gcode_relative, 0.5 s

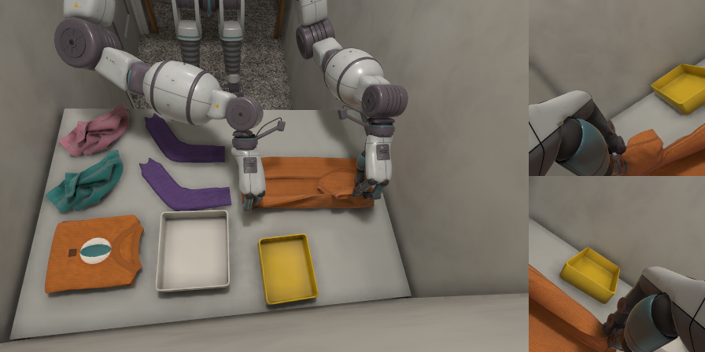R 761 68 60, 23 -3 -97, 97 -4 24, 0, tips 21 48 154, 36 58 154, 7 62 155. L 776 377 114, 24 0 -97, -97 3 -24, 0, tips 21 -46 154, 32 -63 155, 6 -63 154. Base. Camera 1022 -30 822, -40 18 -90, 14 98 13

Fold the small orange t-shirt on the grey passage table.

T1 G91 G1 X-14.1 Y0.9 Z-8.4 A-0.3 B-8.7 C0.1 S0.0
T2 G91 G1 X-42.1 Y1.5 Z-29.4 A-0.2 B-8.7 C6.1 S0.0
